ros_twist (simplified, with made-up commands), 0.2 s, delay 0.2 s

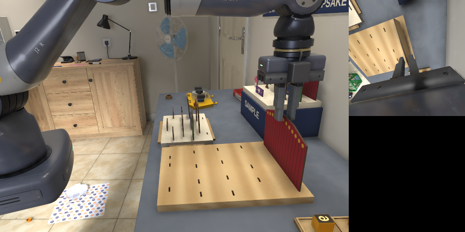R 656 -218 140, -1 -2 -100, 96 -28 0, 14. Base. Camera 312 -594 336, 25 89 -37, 95 -29 -7

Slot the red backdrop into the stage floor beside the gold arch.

twist: {linear: {x: -0.002, y: -0.001, z: -0.037}, angular: {x: 0.00, y: 0.00, z: 0.00}}
gripper: {position: 0.014}
cmd_vel: {linear: {x: 0.000, y: 0.000}, angular: {z: 0.00}}
